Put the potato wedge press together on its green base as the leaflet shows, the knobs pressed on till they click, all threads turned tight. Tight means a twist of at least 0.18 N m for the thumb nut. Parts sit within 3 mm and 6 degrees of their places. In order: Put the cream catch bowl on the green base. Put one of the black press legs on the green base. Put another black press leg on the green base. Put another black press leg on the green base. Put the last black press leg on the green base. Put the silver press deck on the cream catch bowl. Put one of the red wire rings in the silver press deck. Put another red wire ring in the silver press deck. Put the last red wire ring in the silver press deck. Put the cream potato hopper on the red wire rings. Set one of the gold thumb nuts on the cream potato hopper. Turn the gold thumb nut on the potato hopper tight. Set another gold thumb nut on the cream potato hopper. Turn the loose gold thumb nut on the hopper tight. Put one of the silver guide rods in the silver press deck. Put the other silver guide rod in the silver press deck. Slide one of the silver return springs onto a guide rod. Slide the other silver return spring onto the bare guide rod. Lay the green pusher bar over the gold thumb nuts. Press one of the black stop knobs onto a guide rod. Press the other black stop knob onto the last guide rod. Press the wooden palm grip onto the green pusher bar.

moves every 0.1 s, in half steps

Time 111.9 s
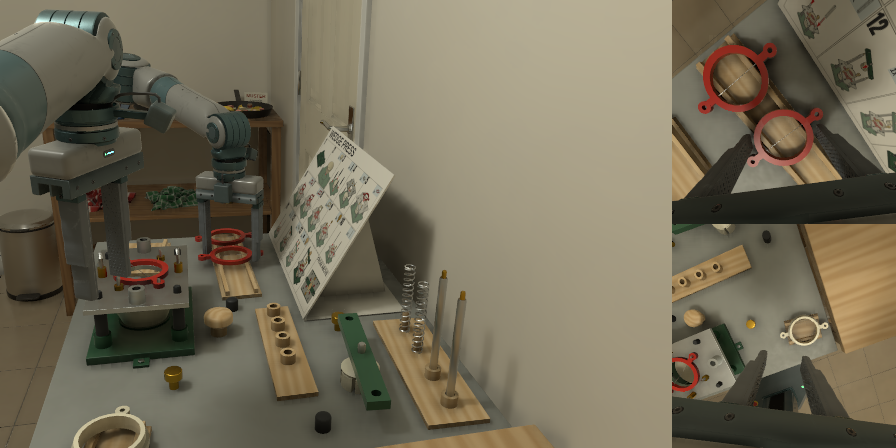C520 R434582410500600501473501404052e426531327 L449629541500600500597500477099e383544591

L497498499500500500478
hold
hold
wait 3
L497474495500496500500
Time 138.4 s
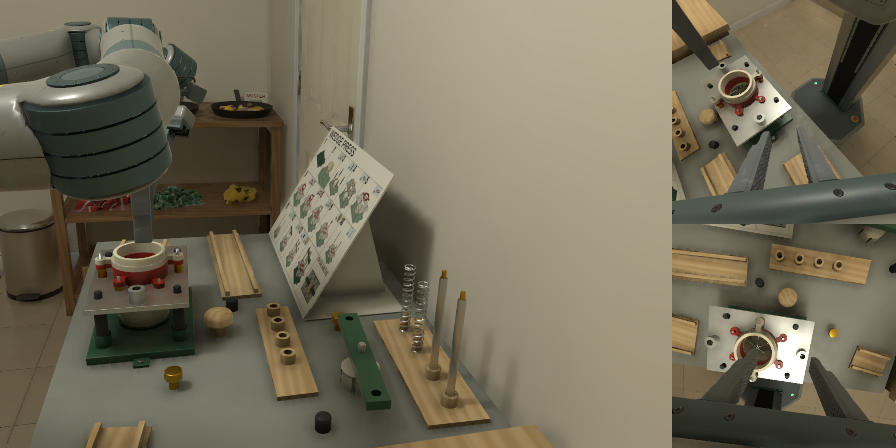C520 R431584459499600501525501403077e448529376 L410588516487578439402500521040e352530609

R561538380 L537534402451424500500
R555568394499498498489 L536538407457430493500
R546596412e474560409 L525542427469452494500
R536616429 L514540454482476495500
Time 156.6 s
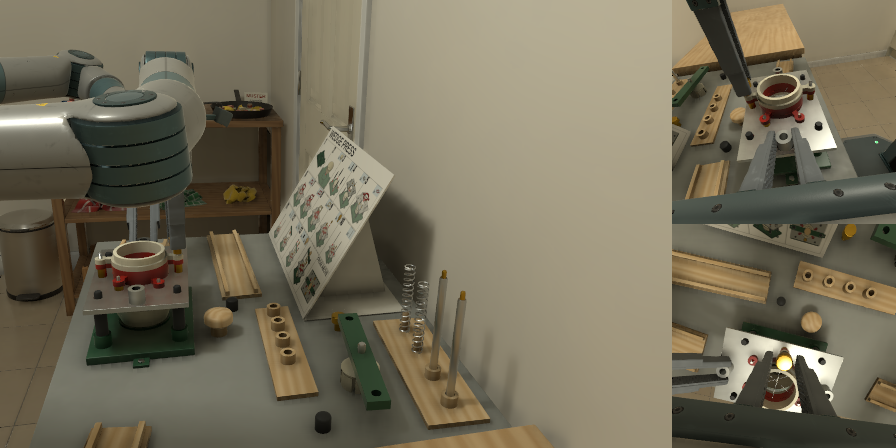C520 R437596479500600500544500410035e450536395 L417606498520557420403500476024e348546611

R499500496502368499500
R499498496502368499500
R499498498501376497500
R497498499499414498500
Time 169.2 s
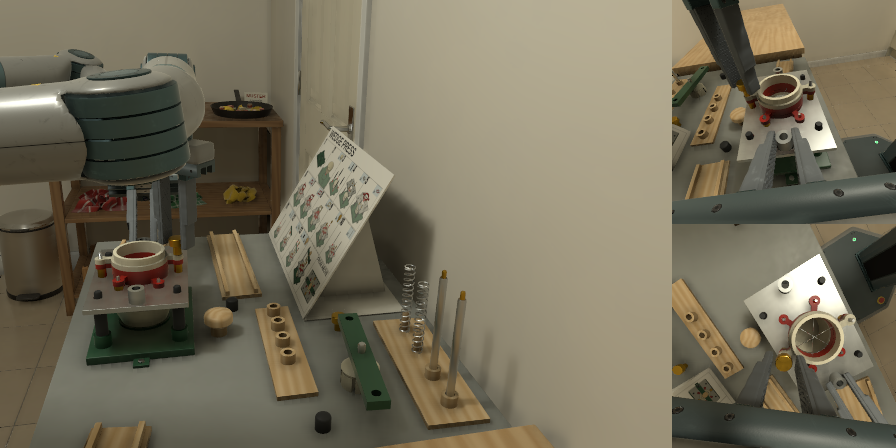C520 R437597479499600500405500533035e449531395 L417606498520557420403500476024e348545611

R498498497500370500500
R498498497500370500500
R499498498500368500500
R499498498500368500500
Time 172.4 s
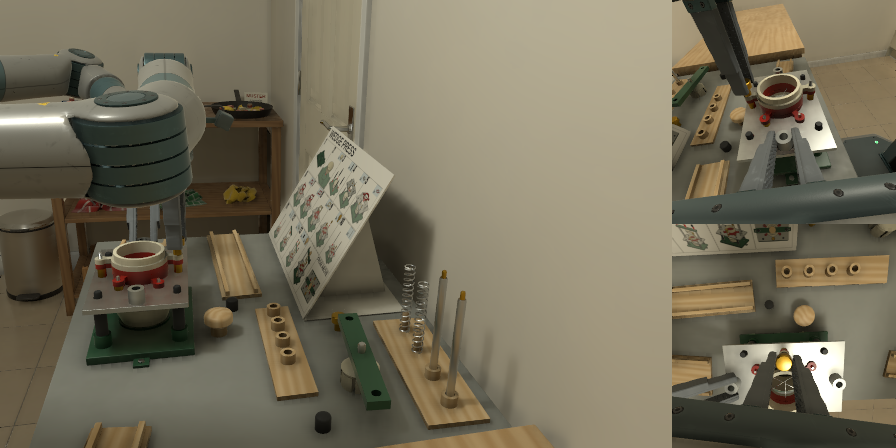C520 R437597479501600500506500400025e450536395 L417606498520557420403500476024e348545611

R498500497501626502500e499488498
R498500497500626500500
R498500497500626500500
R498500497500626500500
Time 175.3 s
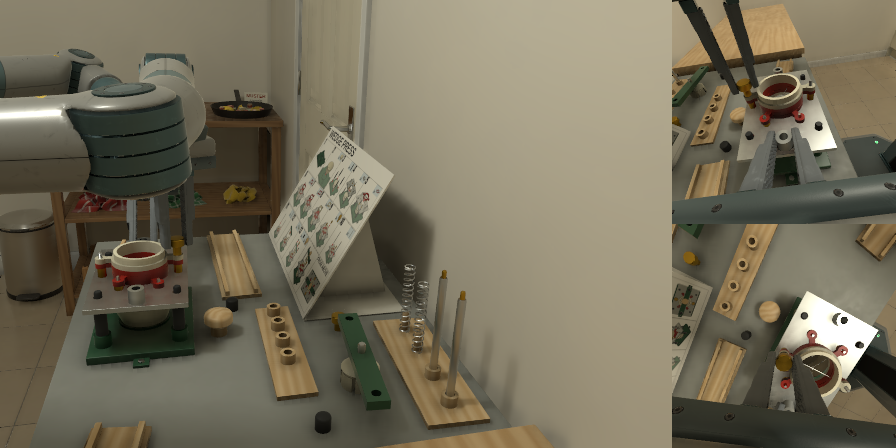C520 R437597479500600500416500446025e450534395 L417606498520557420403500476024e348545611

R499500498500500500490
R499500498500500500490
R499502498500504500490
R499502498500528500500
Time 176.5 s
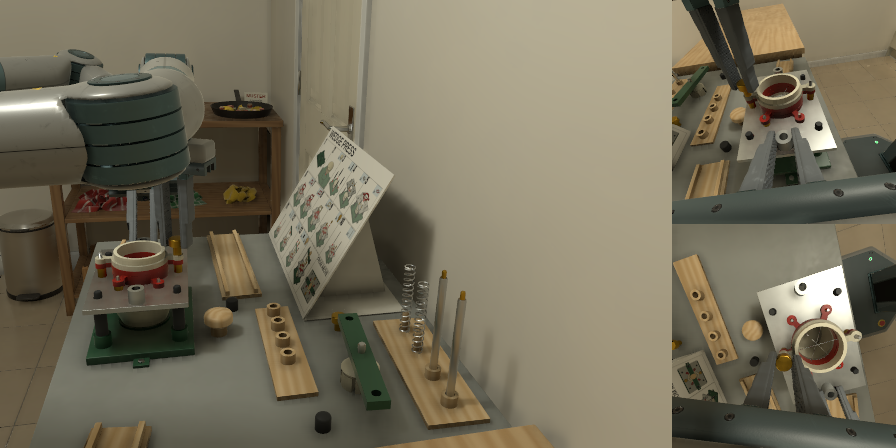C520 R437597479500600500403500525024e449532395 L417606498520557420403500476024e348545611

R501502497500560500500
R499502498500542500500
R499502498500522500500
hold
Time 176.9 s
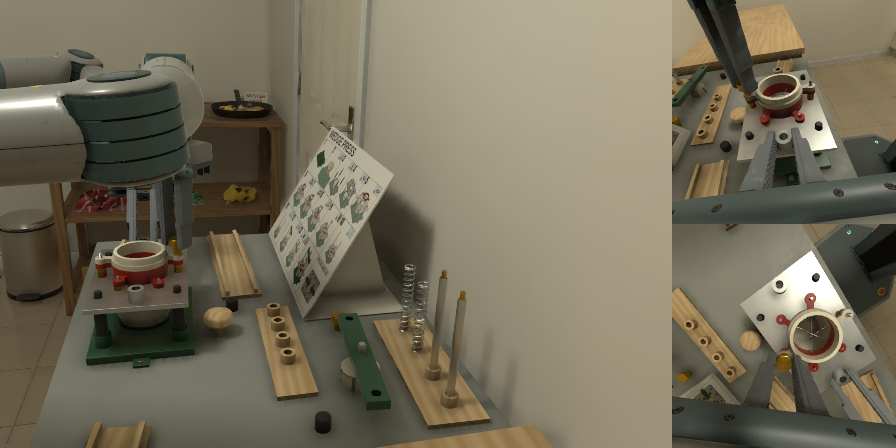C520 R437597479500600500413500550024e449531395 L417606498520557420403500476024e348545611

hold
hold
R501502497500518500500
R501502497502534499500
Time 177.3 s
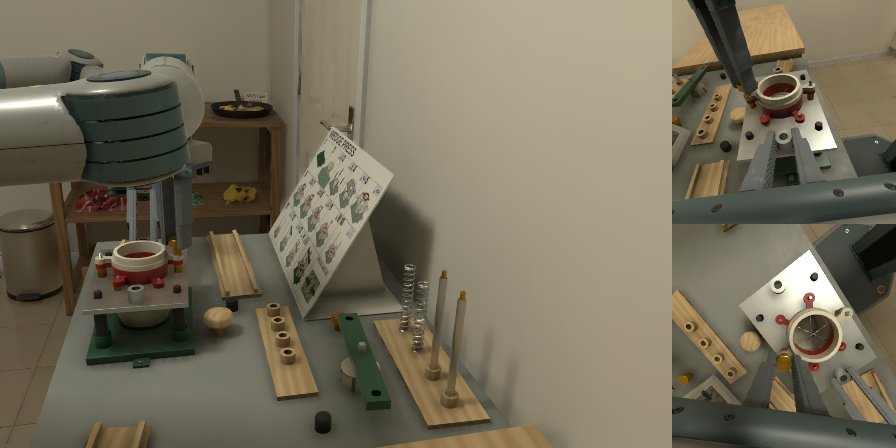C520 R437597479500600499415500553024e449531395 L417606498520557420403500476024e348545611

R501502497502546499500
R501502497500548500500
R501502497500550500500
R501502497500546500500
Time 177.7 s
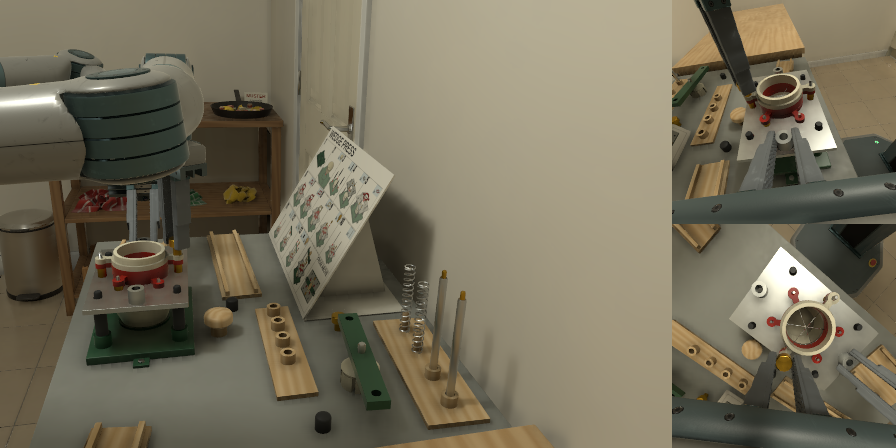C520 R437597479500600500433500575024e449530395 L417606498520557420403500476024e348545611

R501502497500534500500
hold
hold
hold
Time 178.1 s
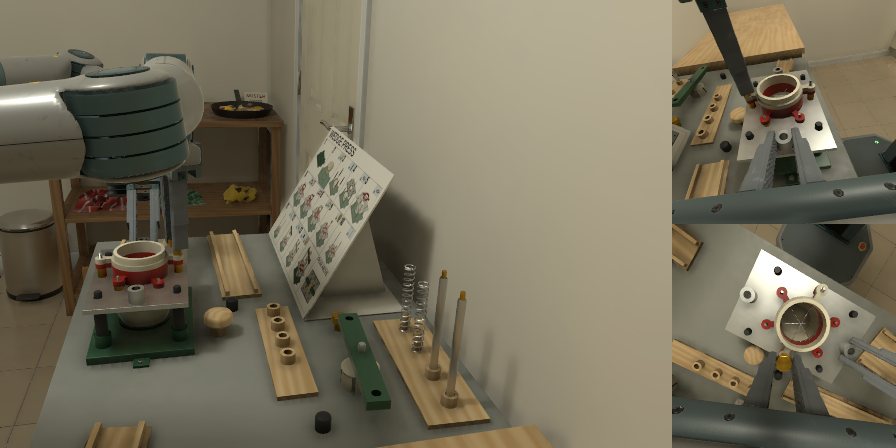C520 R437597479500600500445500583024e449530395 L417606498520557420403500476024e348545611

R501502497500522500500
R501502497500544500500
R501502497500558500500
R501502497502558499500
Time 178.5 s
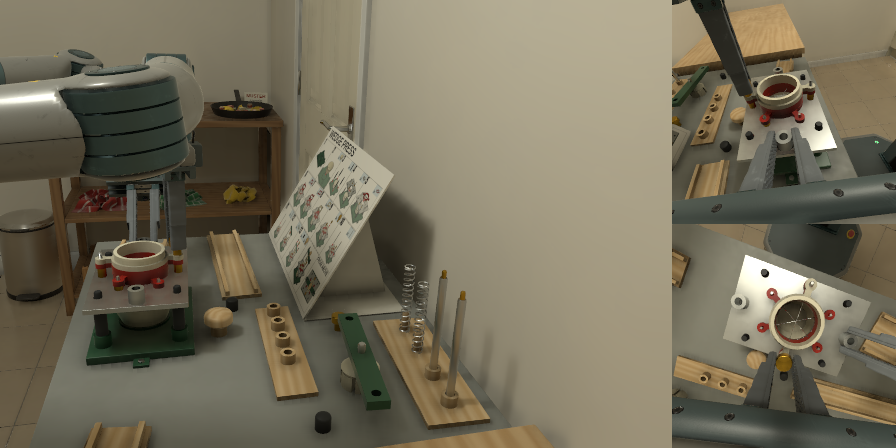C520 R437597479500600499458500591024e449530395 L417606498520557420403500476024e348545611

R501502497502542499500
hold
hold
hold
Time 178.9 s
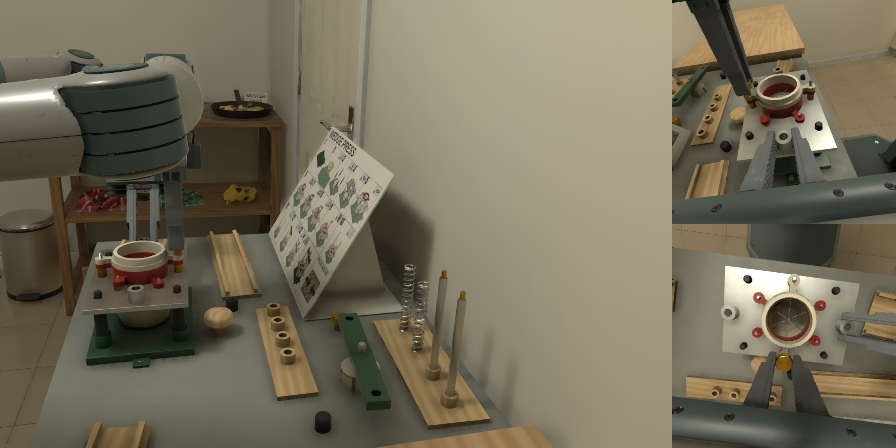C520 R437597479500600500479500598024e449529394 L417606498520557420403500476024e348545611

hold
R501502497500524500500
R501502497500540500500
R501502497499538498500
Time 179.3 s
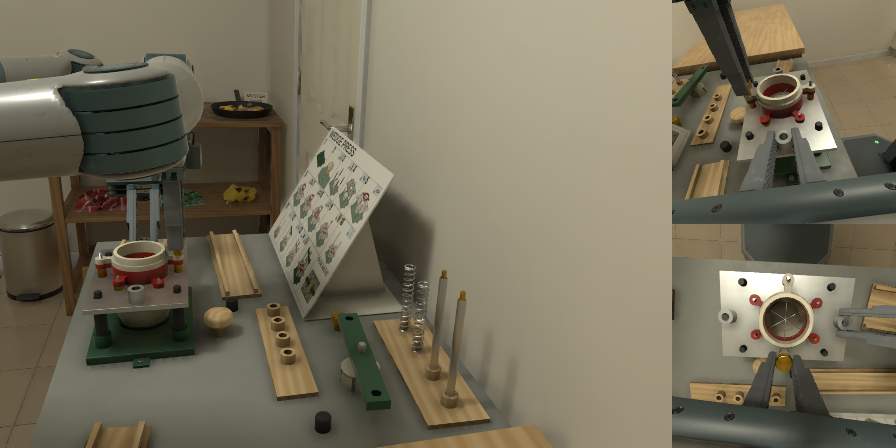C520 R437597479500600500489500599024e449529394 L417606498520557420403500476024e348545611

R501502497499522498500
hold
hold
hold
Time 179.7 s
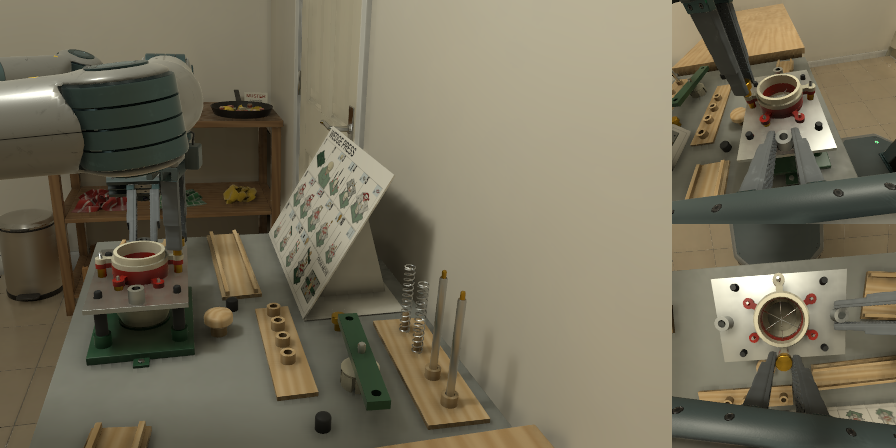C520 R437597479500600500498500600024e449529395 L417606498520557420403500476024e348545611

R499498498500500500500
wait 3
R499498498500500500510
hold
R499498498500500500511
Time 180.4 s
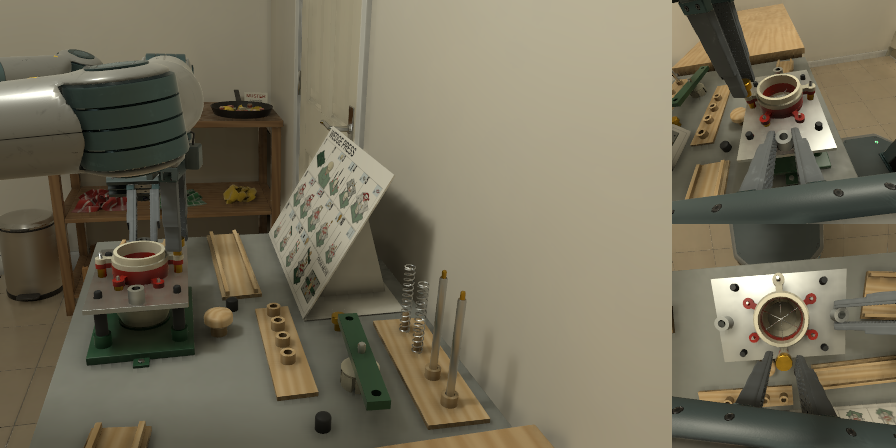C520 R437597479500600500498500600035e449529395 L417606498520557420403500476024e348545611

hold
hold
hold
R499492496
R499474496
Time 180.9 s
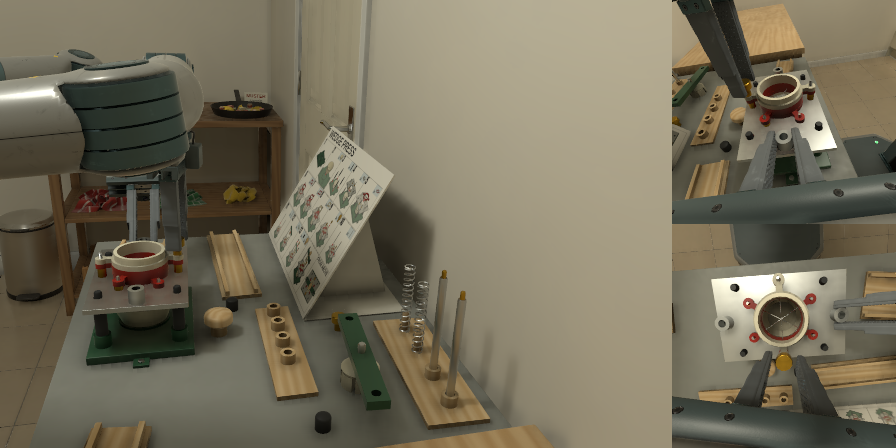C520 R437597479500600500498500600037e449528395 L417606498520557420403500476024e348545611

R517462493500490500500
R553470485500468500500
R589490475500446500500
R610512470500428500500
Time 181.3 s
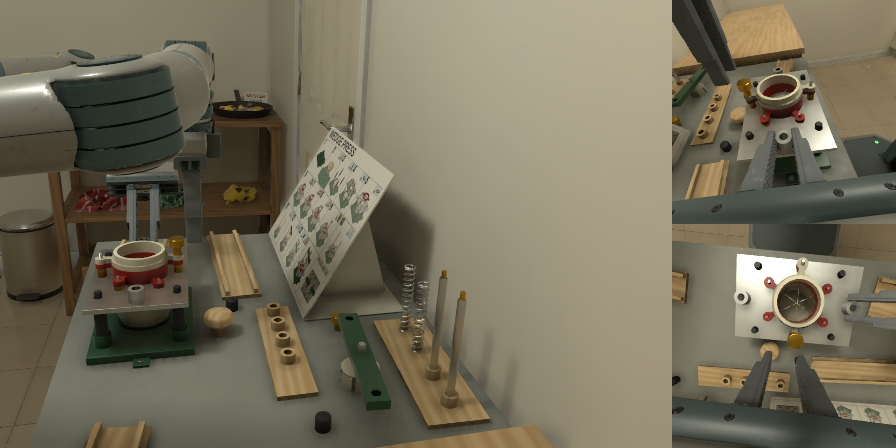C520 R445592477500600500481500598037e449527392 L417606498520557420403500476024e348545611

R615524469500420500503
R611530474502416499500
R606534478502414499500
R606536481501414497500
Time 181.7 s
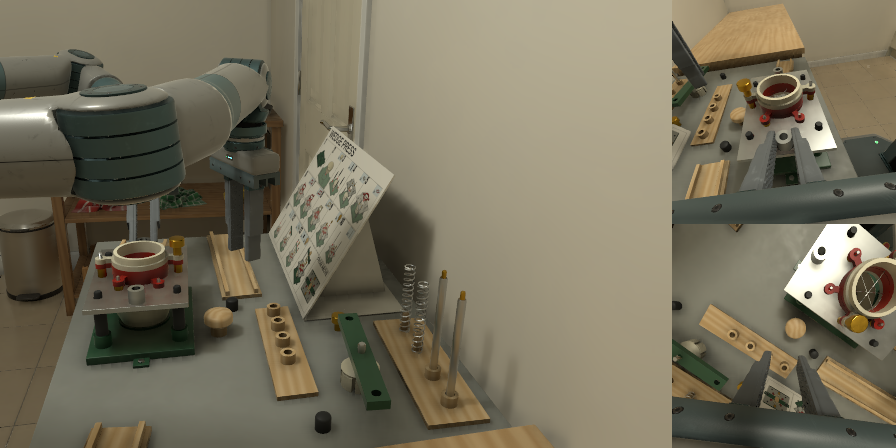C520 R466597472499600500436499577040e449533389 L417606498520557420403500476024e348545611

R602540483501414497503
R601544488501414497500
R601548491501414497500
R603554497501414497500
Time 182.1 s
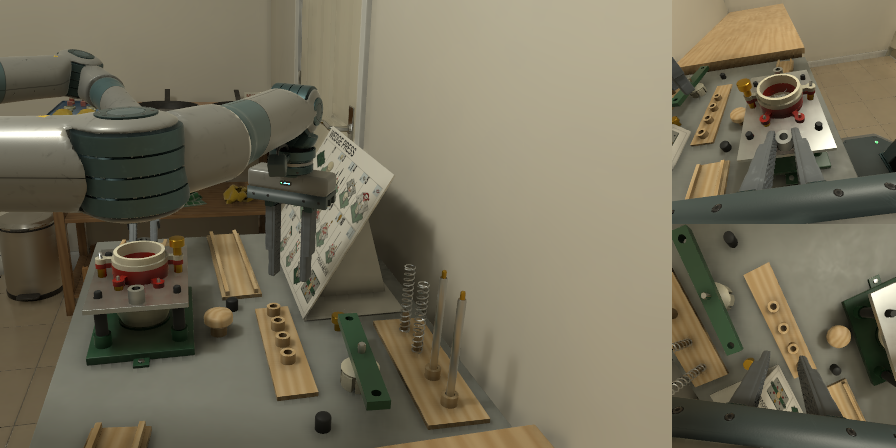C520 R487606470499600500404499527043e450539392 L417606498520557420403500476024e348545611

R603560504501414497500
R596570519501420497500
R581572529501432497500
R551562535501456497500
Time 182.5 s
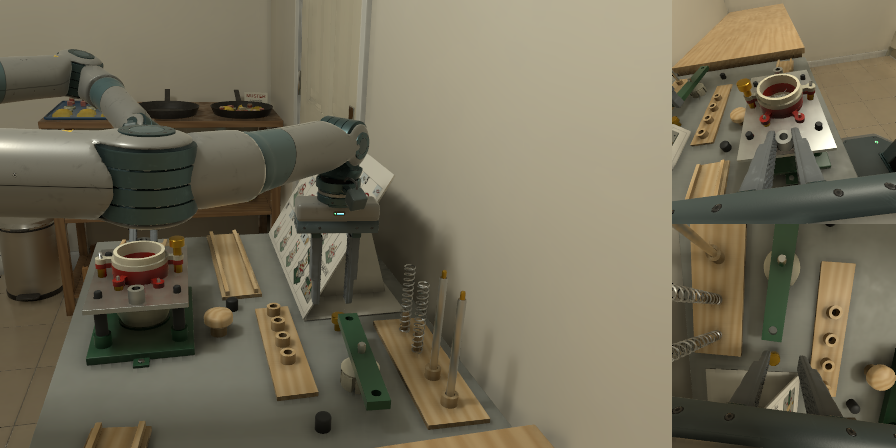C520 R503618474499600500402499480043e449546406 L417606498520557420403500476024e348545611

R527544532501478497500 L498500497
R509522520
hold
hold
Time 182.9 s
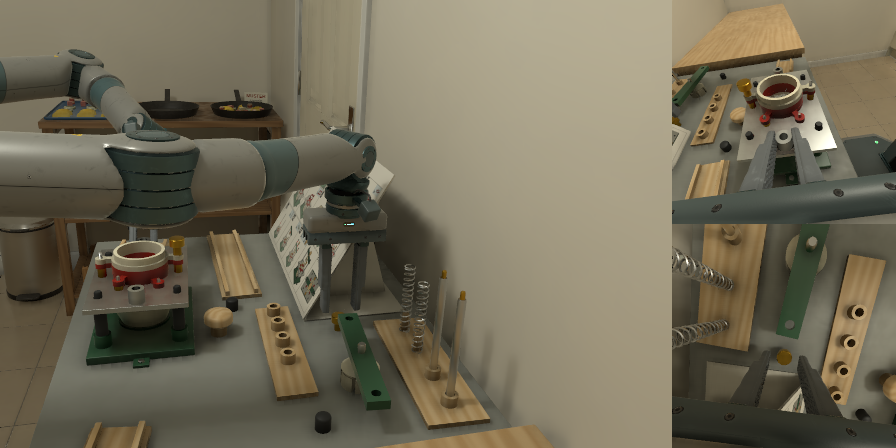C520 R506623477499600500403499475043e448549414 L417606498520557420403500476024e348545611

hold
hold
hold
R499512498
R497524499499498498500
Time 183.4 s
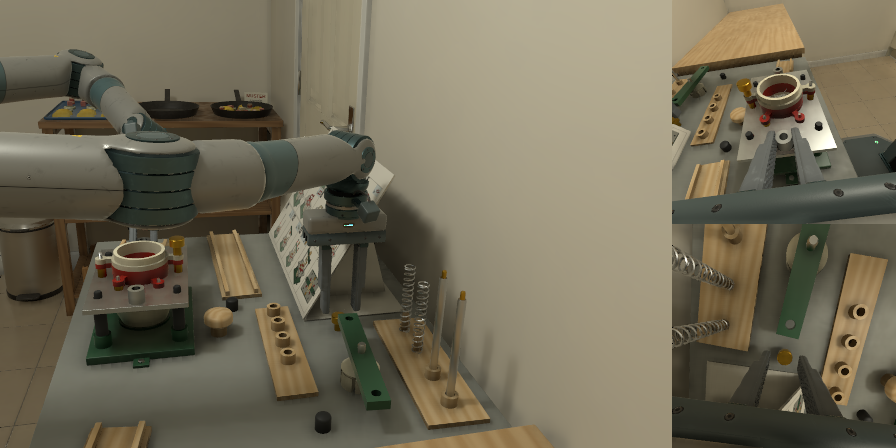C520 R506623477500600500403500475043e448550414 L417606498520557420403500476024e348545611

R496532498
R496530498
R498518497502500499500
hold
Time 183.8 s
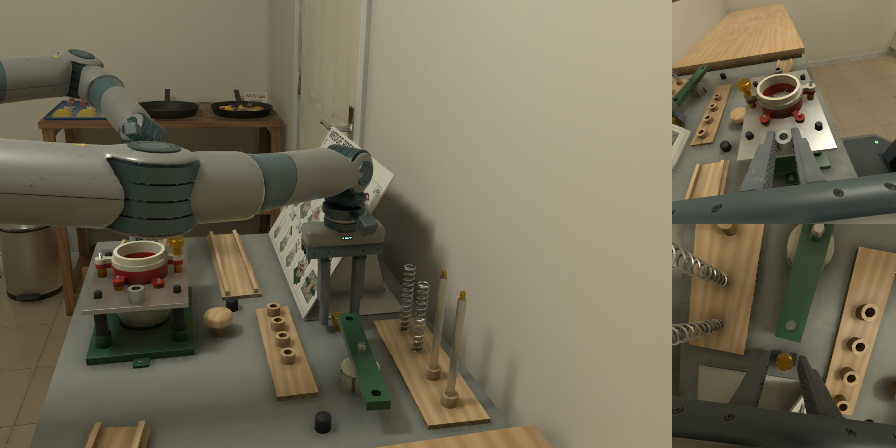C520 R506629477501600500403500474043e447553415 L417606498520557420403500476024e348545611

R498500497
R496498498500500500474
hold
hold
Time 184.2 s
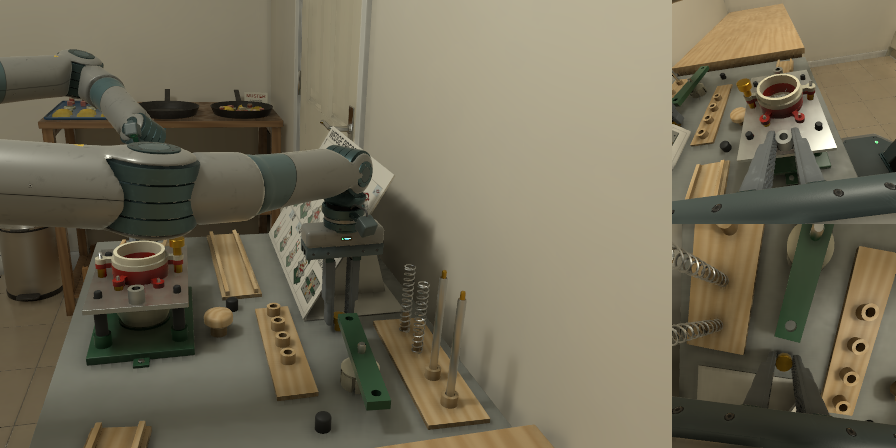C520 R505629477500600500403500474024e447553414 L417606498520557420403500476024e348545611

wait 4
R499472491
R495444486
R485406474500496500500
R470384467501492502500
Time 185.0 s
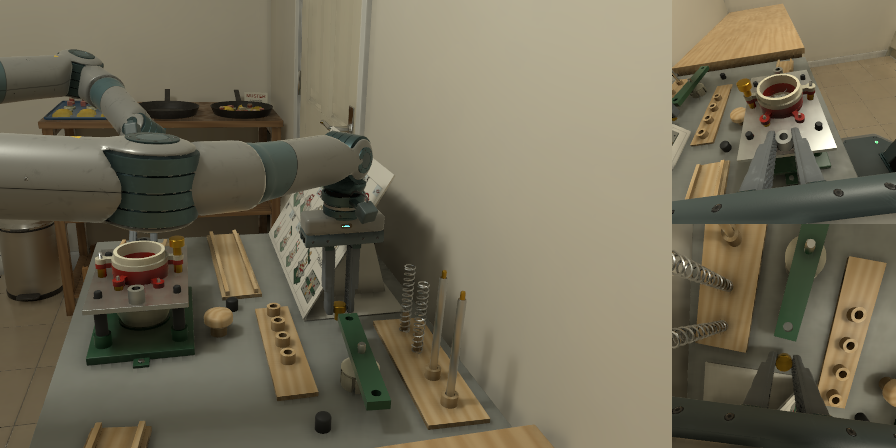C520 R505621475501600500404501473024e448548410 L417606498520557420403500476024e348545611

R448376463501484502500
R425380465501476502500
R402394470501462502500
R388408478499450503500
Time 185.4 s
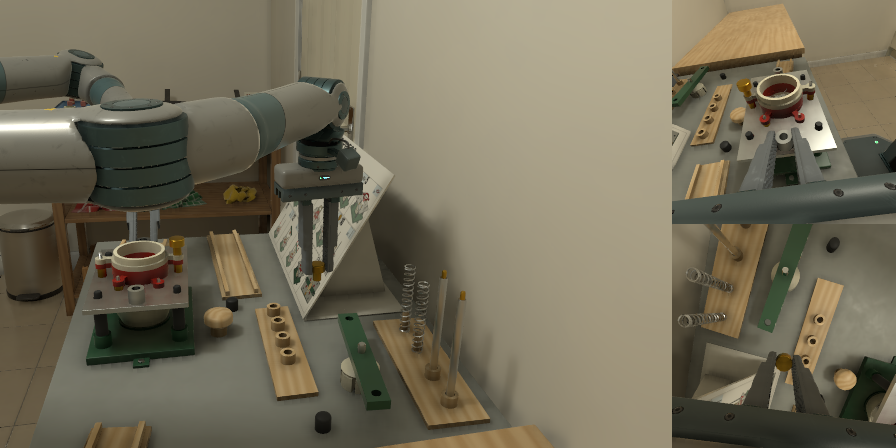C520 R493600470501600501408502460024e450537395 L417606498520557420403500476024e347545611

R385430485499440503500
R390448488498436501500
R399464492499434503500
R406472494499432503500e498486482
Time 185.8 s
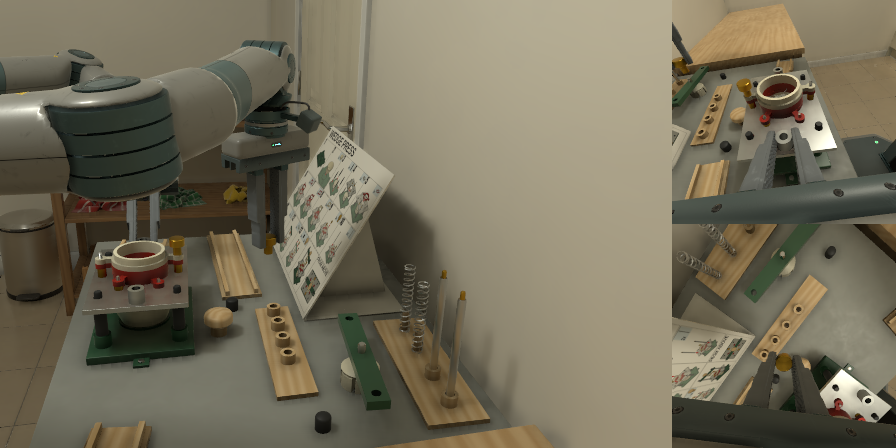C520 R474590468501600500430501429024e449531386 L417606498520557420403500476024e348545611

R416480497499432503500e497486485
R420484500498432501500e498490494
R425488501498432501500
R430490500501432502500
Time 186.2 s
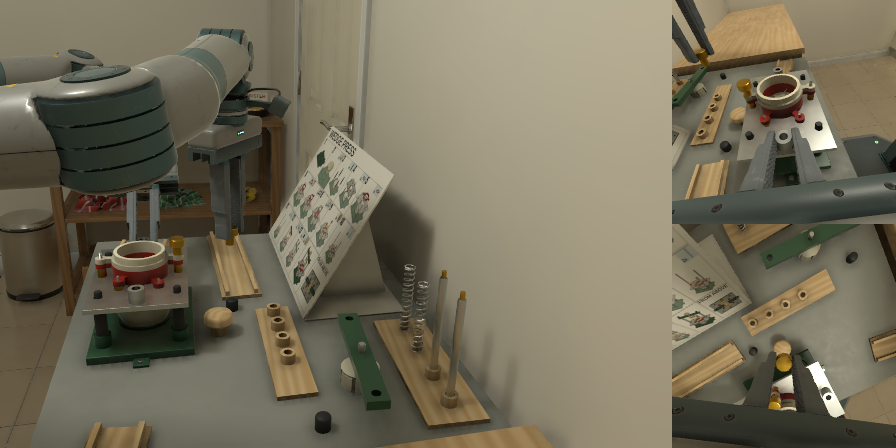C520 R461587468501600500461500408024e448529384 L417606498520557420403500476024e348545611

R432490501501432502500
R436494498501434502500
R437496500498434501500
R440496500498434501500
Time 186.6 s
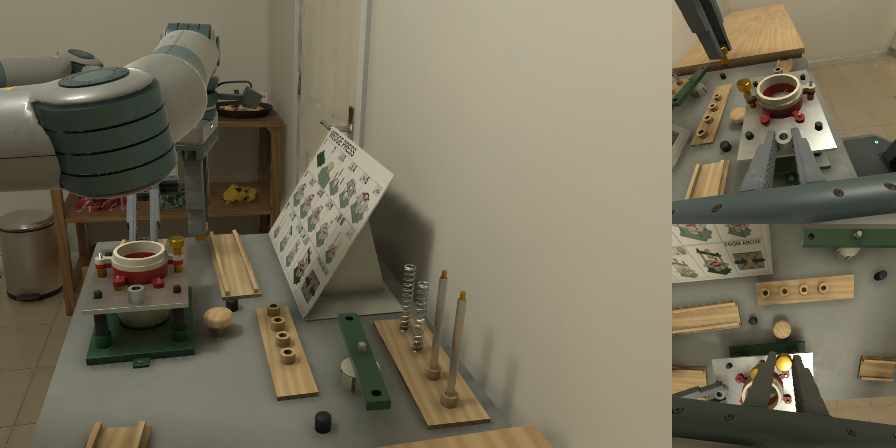C520 R448586468500600501507501400024e449530383 L417606498520557420403500475024e348545611

R441498502500432500500
R442498501500434500500
R442498501500434500500
R442498501500434500500
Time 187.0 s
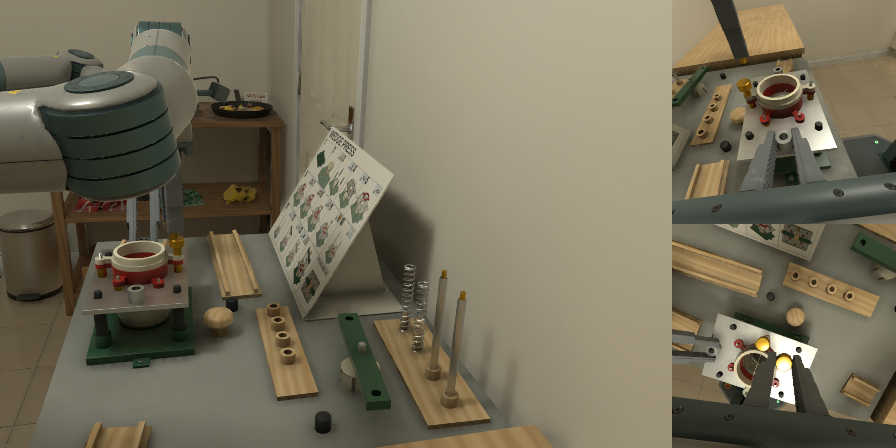C520 R437586469500600500547500412024e449531385 L417606498520557420403500475024e348545611

R442500501500434500500e502506513
R445502501501434502500e501506516
R443504503501434502500e501506519
R443504503500434500500
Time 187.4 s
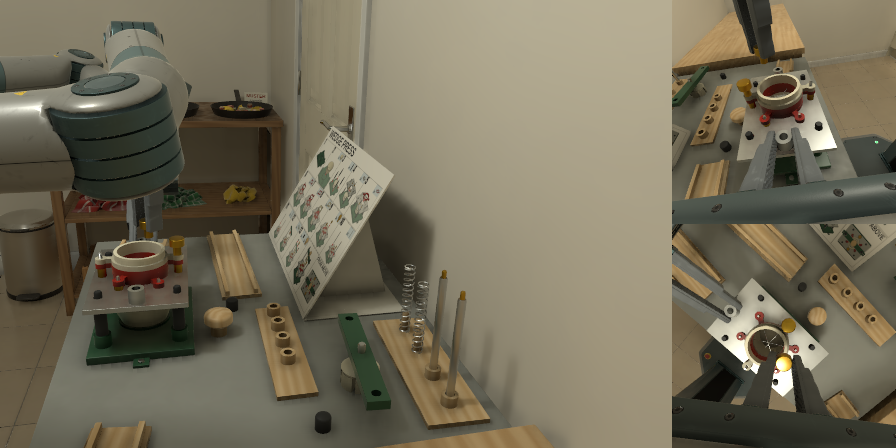C520 R429586469500600500576500435024e449531388 L417606498520557420403500475024e348545611

R443506503500432500500
R442506501500434500500
R438508502498436501500
R435512504500444500500
